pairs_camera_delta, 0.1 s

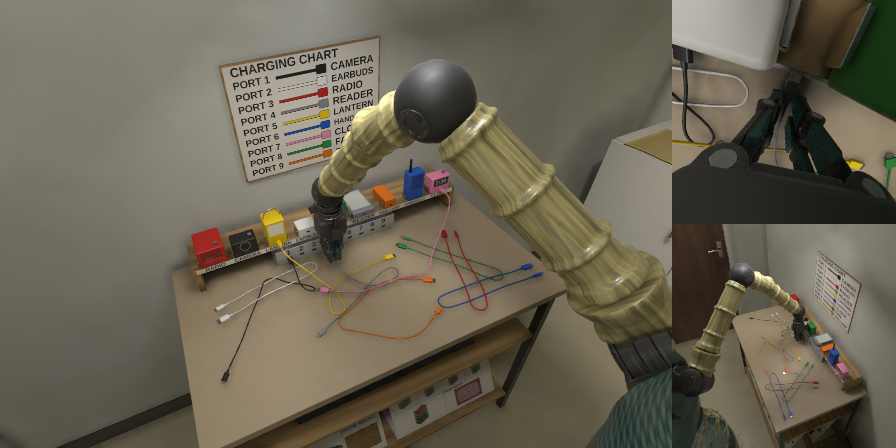R -12 83 1168, 3 73 68, 91 -30 28, 15. Base. Camera 852, -5 -76 -64

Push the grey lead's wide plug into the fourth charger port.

position x=-2 y=-2 z=+4 rotation rx=+2.0 ry=-0.7 rz=+0.7 grip=-15 | base forward=+0 left=+0 turn_left=+0.0
